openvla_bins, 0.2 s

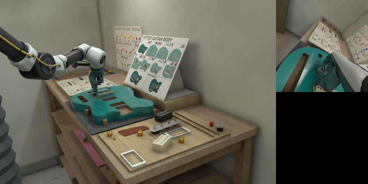R -222 -2 1280, 7 95 30, -31 -27 91, 8, tips 18 32 107, 18 63 108, 7 45 69, -10 42 62, -22 41 56. Base. Camera 1272, -7 -95 -30

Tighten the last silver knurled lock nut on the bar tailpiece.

128 128 128 128 128 128 31 128 124 129 127 133 129 128 128 128 128 128 128 128 128 128 128 128 128
